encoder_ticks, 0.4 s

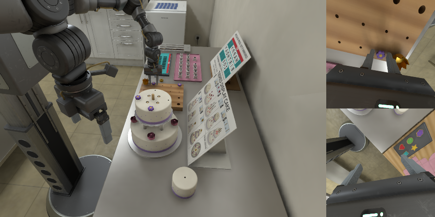R joints 130 42 -119 126 -73 23 -75, 431 -291 1213, 0 0 -100, 91 -42 0, 110. L joints 77 57 -122 94 -47 -10 42, 421 461 853, 0 0 -100, -99 -12 0, 34. Torso joints 880. Base. Camera 670 -595 1579, -13 74 -66, 98 17 0
3522,2529,699,3482,1219,2308,1195,110,2924,2701,655,3116,1513,1940,2522,34,880,0,0,2048

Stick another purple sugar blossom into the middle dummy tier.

3522,2529,699,3482,1219,2308,1195,110,2924,2701,655,3115,1513,1940,2522,28,880,0,0,2048
